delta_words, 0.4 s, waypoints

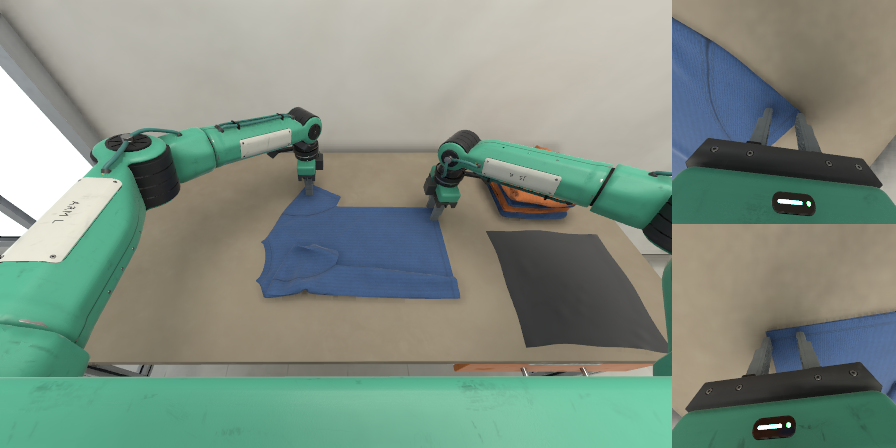R 276 587 504, 0 100 1, 0 1 -100, 37. L -82 589 604, 0 100 -1, -1 1 100, 34. Base. Head 0 52. Camera 1408, 0 79 61, 100 0 0

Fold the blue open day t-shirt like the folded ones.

R down 5 tipaway 0 L left 1 down 6 tipleft 1 B500500500 E501500
